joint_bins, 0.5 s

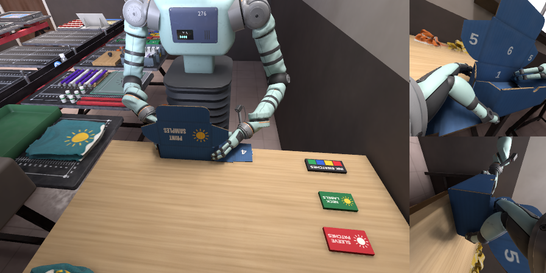R joints 13 16 -20 108 64 -65 -68, 463 -64 39, 70 13 -70, -10 99 9, 35, tips 13 15 105, 17 63 105, 3 63 105. L joints 3 28 -21 100 93 -32 15, 430 110 23, 7 -91 -42, -99 -2 -12, 81, tips 13 17 100, 18 -100 98, 3 -96 102. Torso joints 310. Base. Camera 1010 164 562, -76 -11 -64, -12 99 -3

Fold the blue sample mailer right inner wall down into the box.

125 126 128 131 115 126 134 0 129 145 123 128 116 125 128 121 126 128 128 128 128 128 128 128 255 128 128 128 128 128 128 128 128 128 128 128 128 128
